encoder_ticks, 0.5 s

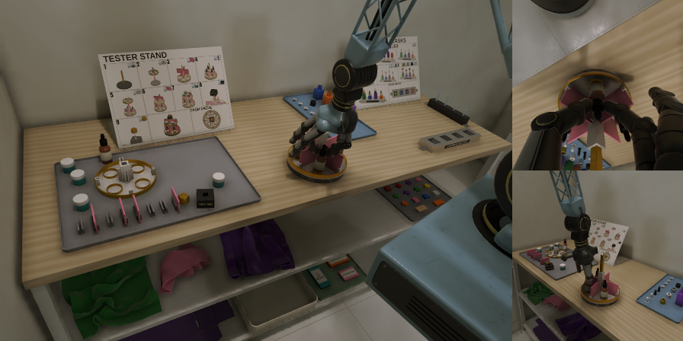R joints 13 36 -3 127 -9 6 -55, 595 -163 106, 18 -10 -98, 65 76 5, 15, tips 0 -20 175, 30 95 176, 0 18 177, -30 95 176. Torso joints 584. Camera 40 601 684, 60 -53 -60, -60 -79 10
2199,2454,2017,3494,1941,2115,1422,15,0,-20,175,30,95,176,0,18,177,-30,95,176,584

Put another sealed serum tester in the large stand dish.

2199,2453,2017,3495,1941,2114,1422,31,0,-29,176,30,110,168,0,27,178,-30,110,168,584
